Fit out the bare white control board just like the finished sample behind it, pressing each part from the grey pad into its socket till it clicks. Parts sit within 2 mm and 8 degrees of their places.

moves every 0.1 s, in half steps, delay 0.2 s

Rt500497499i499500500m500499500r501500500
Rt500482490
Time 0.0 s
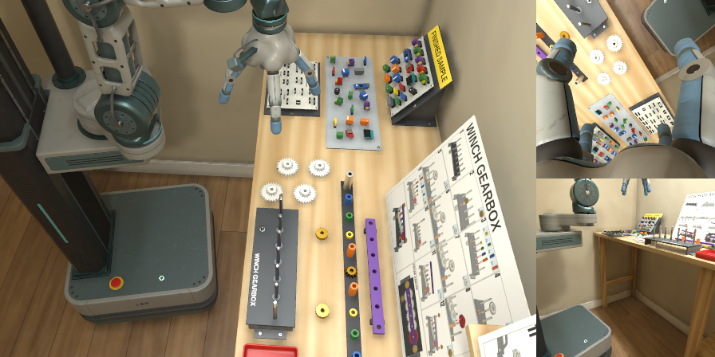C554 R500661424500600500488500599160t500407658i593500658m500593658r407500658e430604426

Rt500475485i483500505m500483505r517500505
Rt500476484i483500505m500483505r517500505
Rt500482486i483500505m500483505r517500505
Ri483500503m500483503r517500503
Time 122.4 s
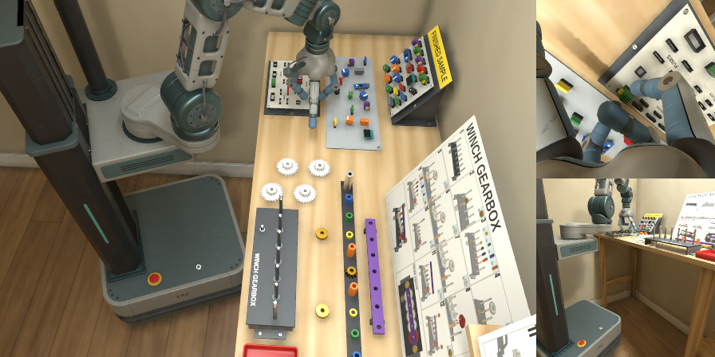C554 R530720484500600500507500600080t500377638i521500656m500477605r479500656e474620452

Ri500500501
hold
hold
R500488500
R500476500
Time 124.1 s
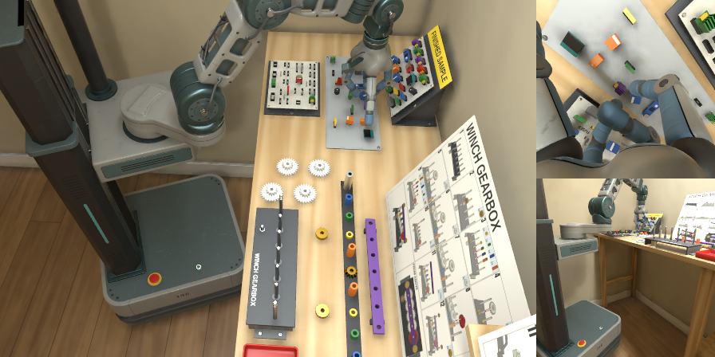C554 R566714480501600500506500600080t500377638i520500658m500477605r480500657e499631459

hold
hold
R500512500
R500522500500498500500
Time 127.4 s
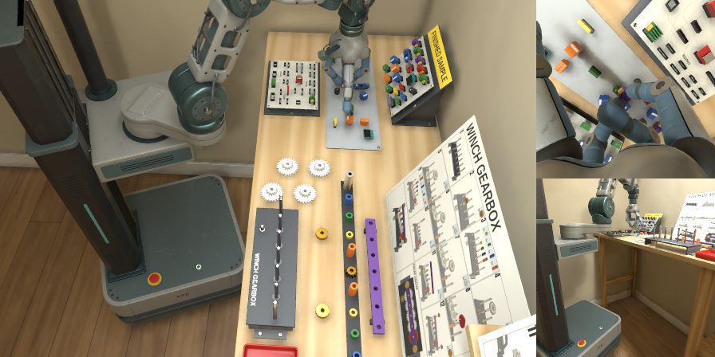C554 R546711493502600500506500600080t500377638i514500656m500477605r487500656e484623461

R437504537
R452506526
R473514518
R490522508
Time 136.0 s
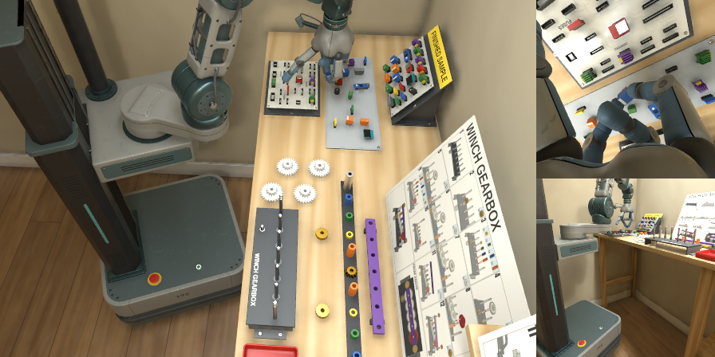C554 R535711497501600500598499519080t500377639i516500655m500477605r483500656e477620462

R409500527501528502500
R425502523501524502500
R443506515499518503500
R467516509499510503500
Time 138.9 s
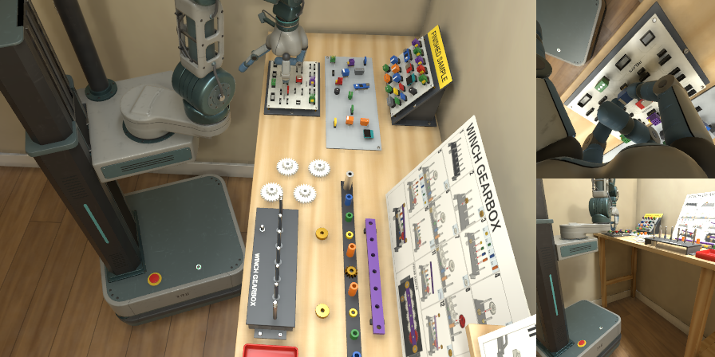C554 R512718503500600500600500494080t500378639i516500655m500477605r483500656e467617459

R500516500
R500518500
R501518502i489500495
R501516502i492500497r519500491
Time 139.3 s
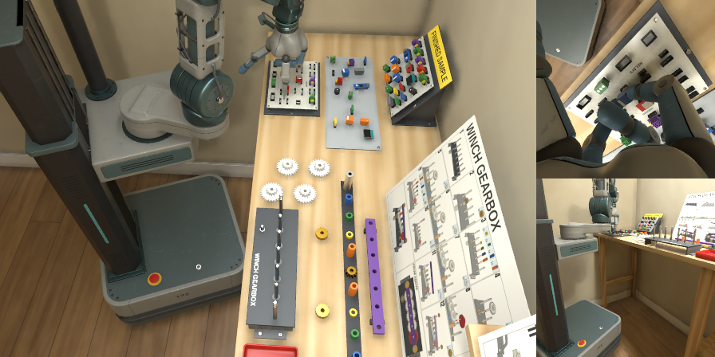C554 R512719503501600500600499494080t500378639i513500653m500477605r481500657e468617459

Ri494500498r521500489
R501504502i496500499
R501498502
R501498502i496500499r521500489
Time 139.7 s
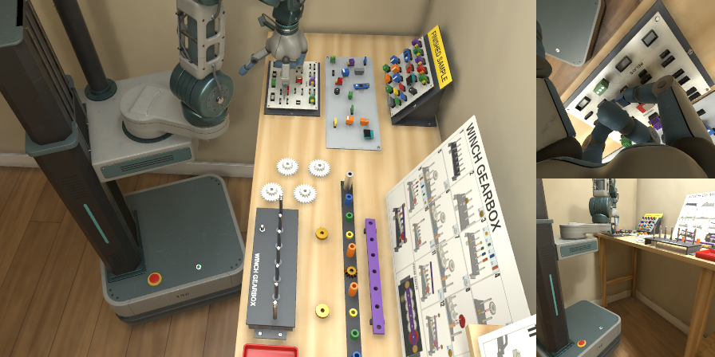C554 R512720503500600500600500494080t500378639i511500651m500477605r479500658e468617459

hold
hold
hold
Ri507500499r493500500
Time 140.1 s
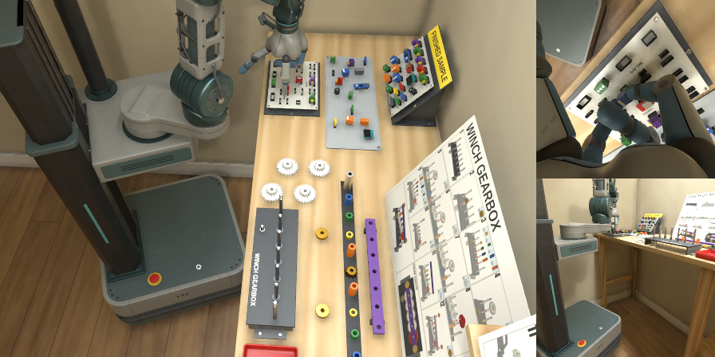C554 R512719503500600500600500494080t500378639i515500654m500477605r482500656e468617459

Rr493500499
Ri507500499
R500500500i507500500r495500500
Ri503500503r499500502
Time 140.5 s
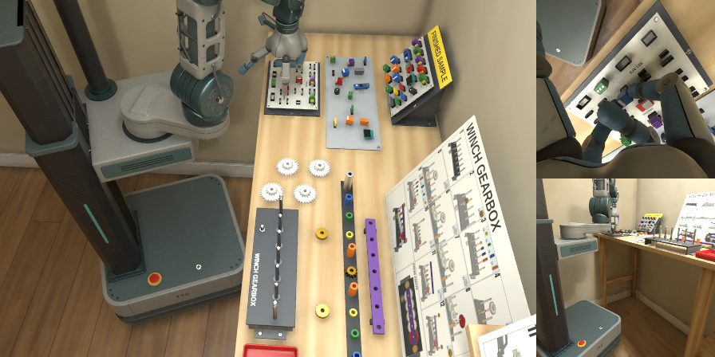C554 R512719503500600500600500494080t500378639i520500653m500477605r478500655e468617459

Ri498500502r501500502
Ri495500502r502500502
Ri498500502r502500501
Ri500500502
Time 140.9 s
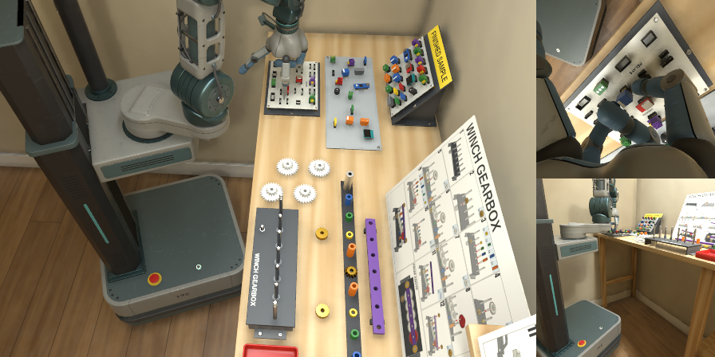C554 R512719503500600500600500494080t500378639i523500655m500477605r476500657e468617459

hold
hold
R500488500
R499478503
R499472503
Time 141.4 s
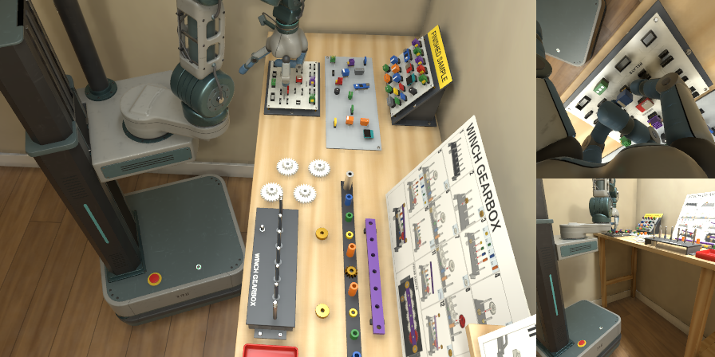C554 R512719503500600500600500494080t500378639i522500657m500477605r478500657e467617459

R501476502
R500486500
R501494502
hold
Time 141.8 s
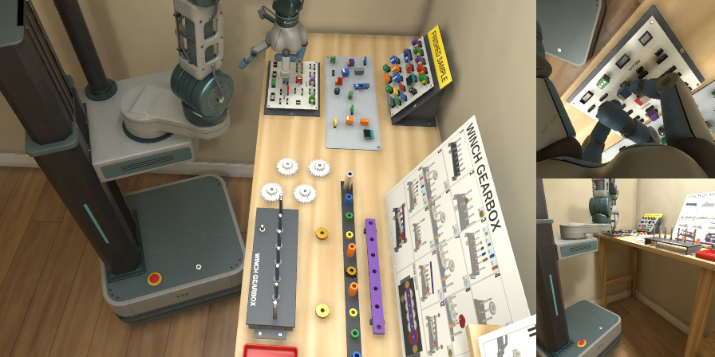C554 R512713504500600500600500494080t500378639i522500657m500477605r478500657e466617457

R500500500
Ri493500500m500501504r507500500
Ri485500493r515500493
Ri485500493r515500493
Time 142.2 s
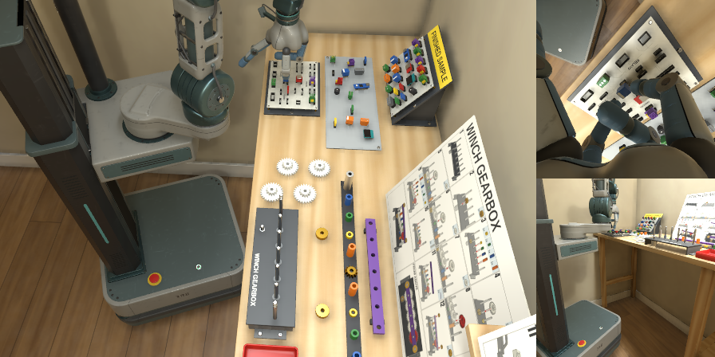C554 R512713504500600500600500494080t500378639i521500657m500477605r479500658e466617458

Ri485500492m500500502r515500492
Ri486500491r514500491
Ri487500491r514500491
Ri487500491
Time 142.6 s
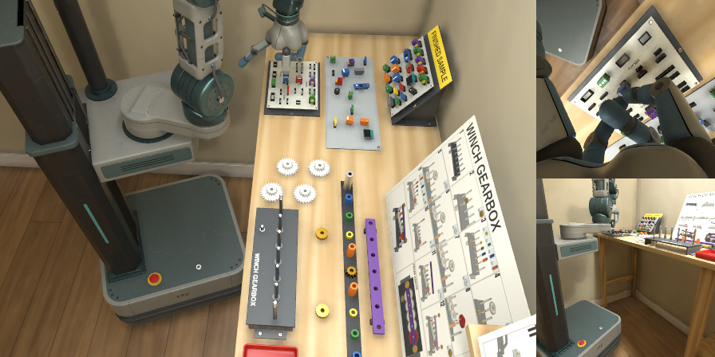C554 R512713504500600500600500494080t500378639i507500651m500477609r493500651e466617458

Ri487500491r513500491
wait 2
R500502500r513500491
hold
R500504500
R500506500
R500510500
R501510502
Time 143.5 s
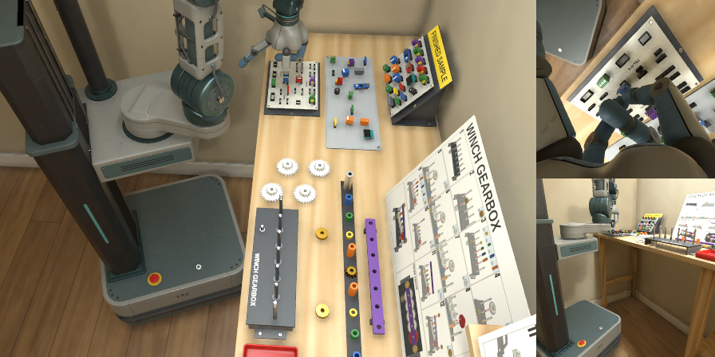C554 R512714504500600500600500494080t500378639i507500651m500477609r493500651e466617458

R500512500
R500514500
R500512500r513500491
R500516500r513500491
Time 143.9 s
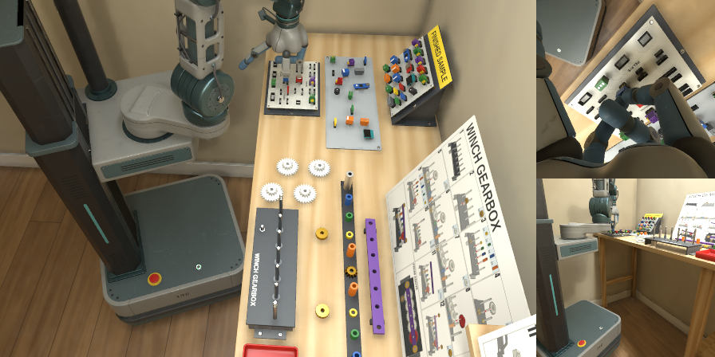C554 R512716504500600500600500494080t500378639i507500651m500477609r493500651e467617459

R500518500r513500491
R500520500r513500491
R500516500i487500491
R499512498
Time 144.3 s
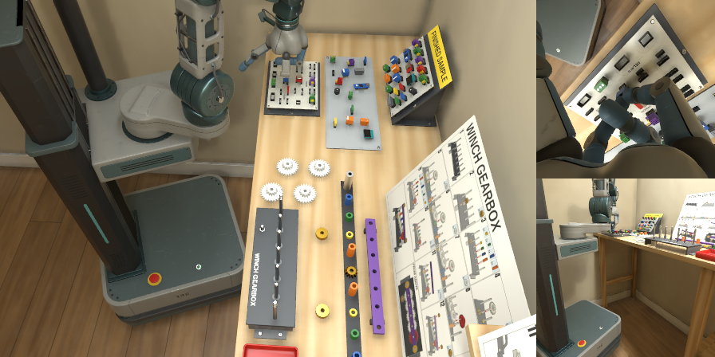C554 R512717504500600500600500494080t500378639i508500651m500477609r495500649e467617459

R499504498i487500491r512500492
R500496500
R500488500
R500482500
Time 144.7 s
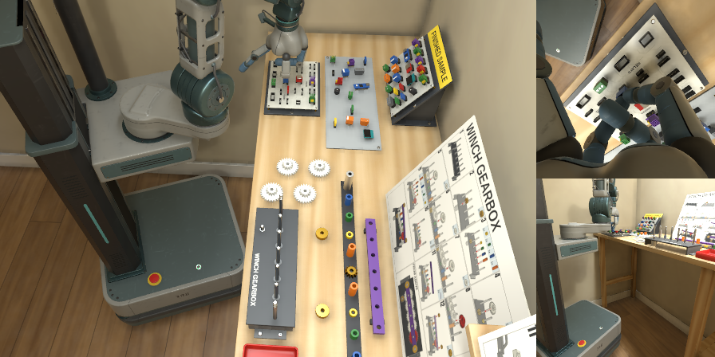C554 R512717504500600500600500494080t500378639i508500650m500477609r494500649e467617459

R500488500
hold
hold
Ri507500505r495500505
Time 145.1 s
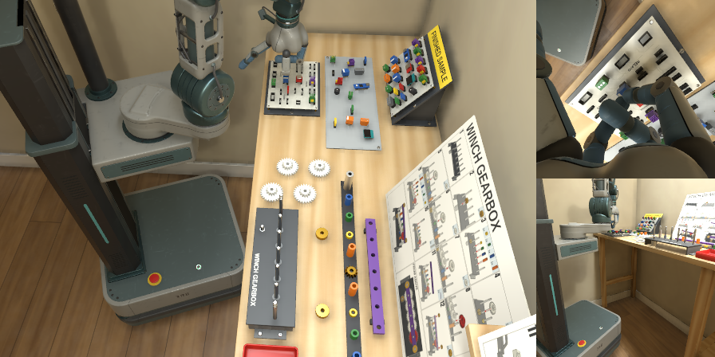C554 R512715504500600500600500494080t500378639i508500650m500477609r494500649e466617458

Ri514500507r485500507
Rr485500507
Rr488500505
Rt500496497r494500503
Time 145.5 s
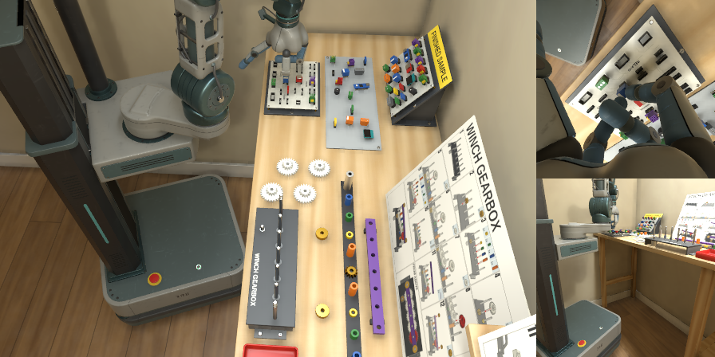C554 R512715504500600500600500494080t500378639i518500656m500477609r484500655e466617458

hold
hold
hold
hold
R502492499
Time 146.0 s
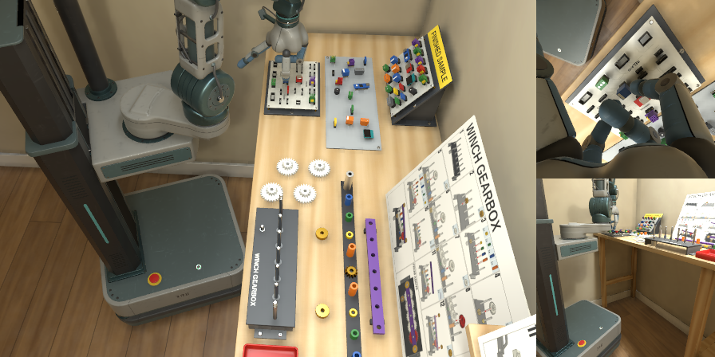C554 R512715504500600500600500494084t500374636i522500657m500477609r478500658e466617458

R508484499
R532486498500496500500
R561492496500494500500
R594498496500492500500
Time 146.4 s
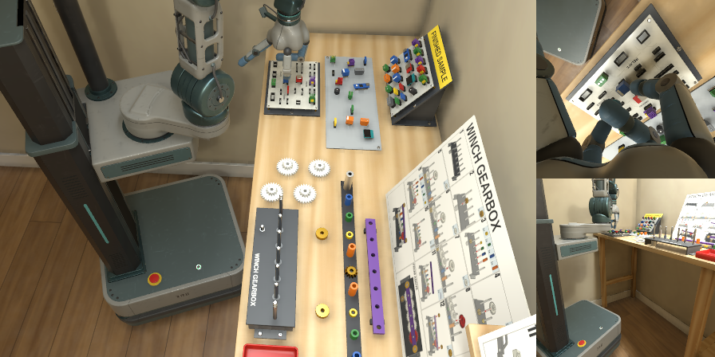C554 R515712504500600500600500495084t500374636i522500657m500477609r478500658e467617459

R616500493500490500500
R633500492500490500500
R640502492499490498500
R631508493499490498500
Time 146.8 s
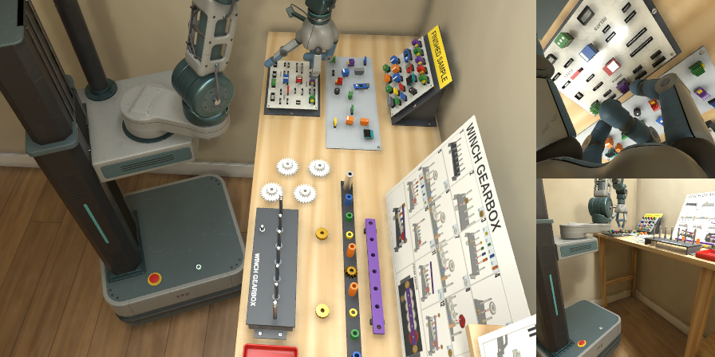C554 R539712502499600500600501502084t500374636i522500657m500477609r478500658e482621466

R616514493501490497500
R586518494501492497500
R557518496
R529512501500498496500
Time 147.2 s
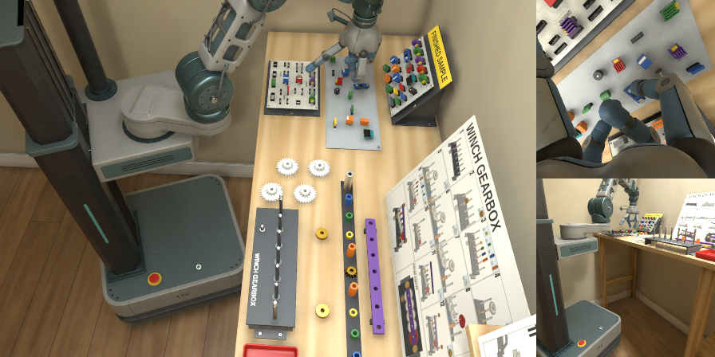C554 R563715500498600500600502509084t500374636i522500657m500477609r478500658e500631473

hold
hold
R500498500
R500502500t500499499
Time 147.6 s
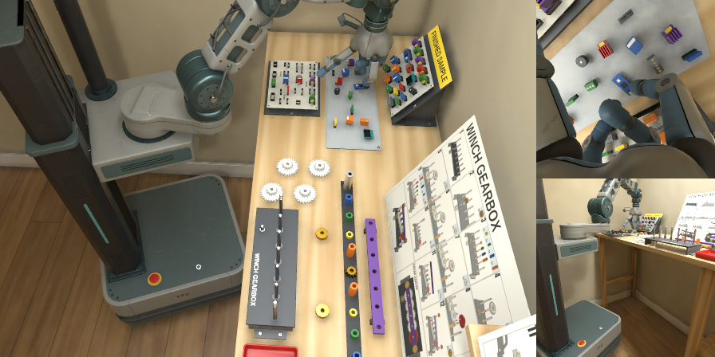C554 R567716500500600500599500510084t500374636i522500657m500477609r478500658e502633473

R500510500
R500520500
R500528500
R500532500
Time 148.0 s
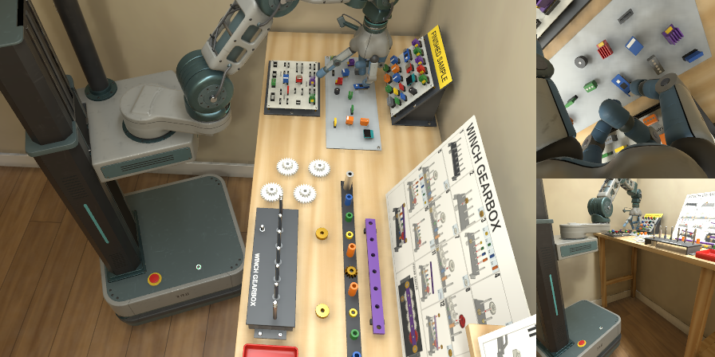C554 R567718500500600500599500510085t500373635i522500657m500477609r478500658e503633474

R500526500
R500518500
R500510500
hold
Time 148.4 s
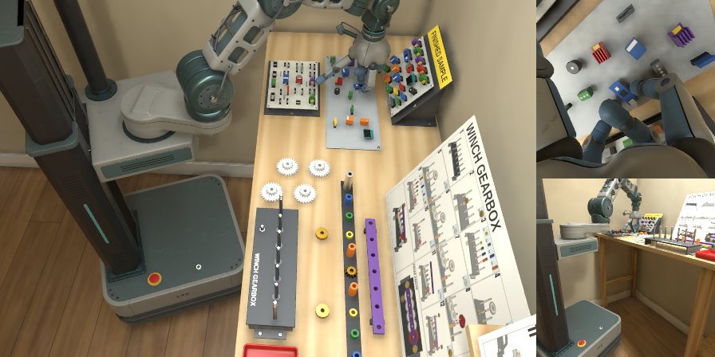C554 R567724500500600500599500510085t500373635i522500657m500477609r478500658e504634474

hold
hold
Ri499500500r501500500
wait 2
Ri499500500r501500500
Ri499500500r501500500
Ri499500500r501500500
Ri499500500r501500500
Ri499500500r501500500
Ri499500500r501500500
Ri499500500r501500500
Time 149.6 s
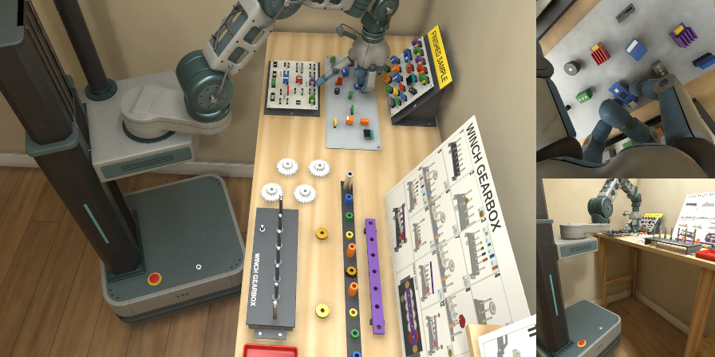C554 R567724500500600500599500510085t500373635i519500657m500477609r481500658e504634474

Ri499500500r501500500
Ri499500500r501500500
Ri499500500r501500500
Ri499500500r501500500
Ri499500500r501500500
Ri499500500r501500500
Ri499500500
R499498498r501500500
R499490498i499500500
R500478500e498500494
R501466502r501500500
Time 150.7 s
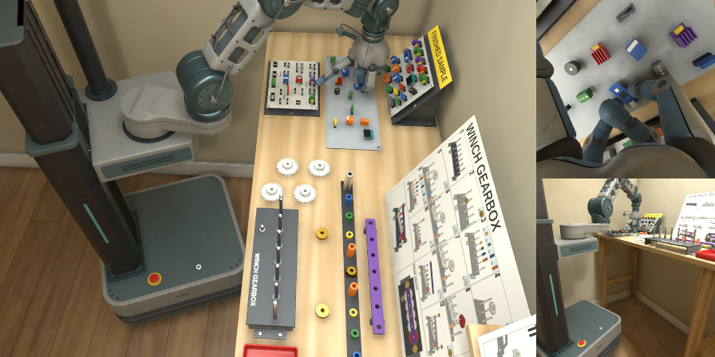C554 R567723500500600500599500510085t500373635i518500658m500477609r482500658e504634474

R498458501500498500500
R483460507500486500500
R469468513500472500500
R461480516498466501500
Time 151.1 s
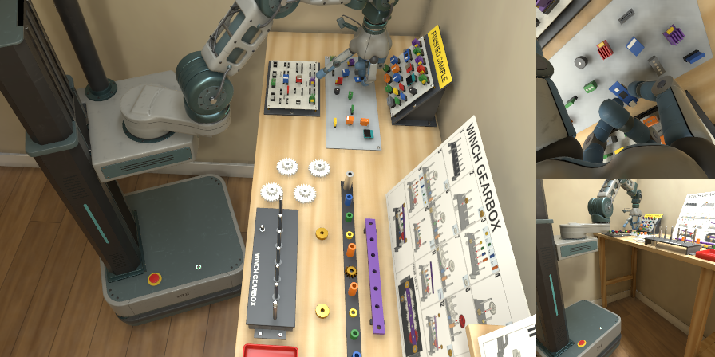C554 R566715501501600500599499514085t500373635i518500658m500477609r482500658e501632473

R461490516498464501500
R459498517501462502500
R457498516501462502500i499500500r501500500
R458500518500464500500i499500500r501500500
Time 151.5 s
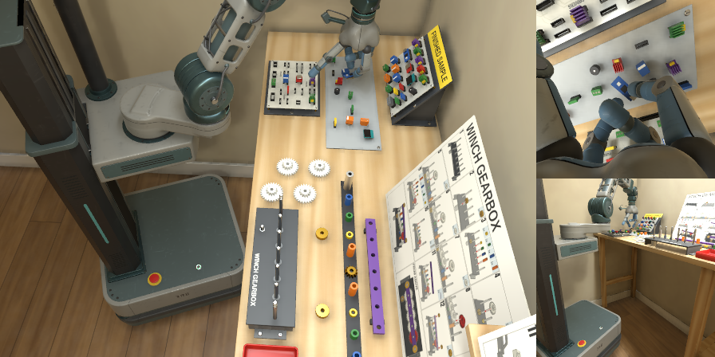C554 R557713504500600500591500541085t500373635i517500658m500477609r483500658e495628472

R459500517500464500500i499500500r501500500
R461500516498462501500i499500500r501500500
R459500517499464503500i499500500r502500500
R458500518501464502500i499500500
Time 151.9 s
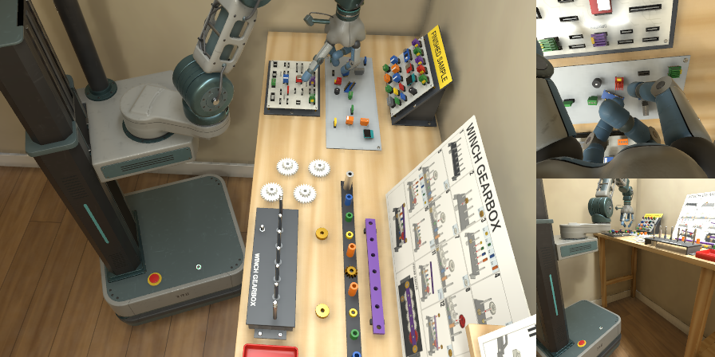C554 R548713508501600500576500565085t500373635i516500658m500477609r484500658e489625471

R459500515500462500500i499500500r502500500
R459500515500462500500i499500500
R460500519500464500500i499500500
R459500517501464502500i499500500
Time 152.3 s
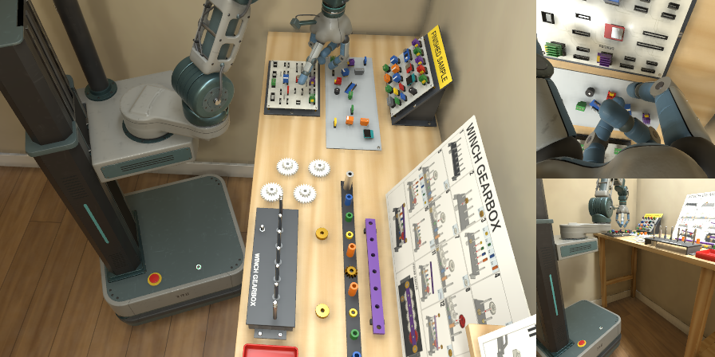C554 R539713512501600500555500583085t500373635i515500658m500477609r486500658e484623471

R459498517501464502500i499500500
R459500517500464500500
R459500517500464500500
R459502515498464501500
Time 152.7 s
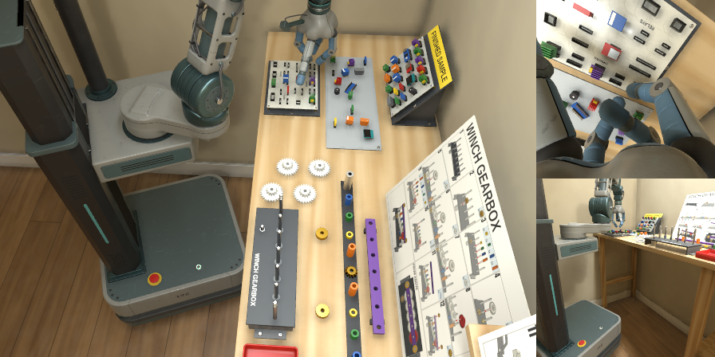C554 R530713516500600500530499595085t500373635i514500658m500477609r486500658e480622470

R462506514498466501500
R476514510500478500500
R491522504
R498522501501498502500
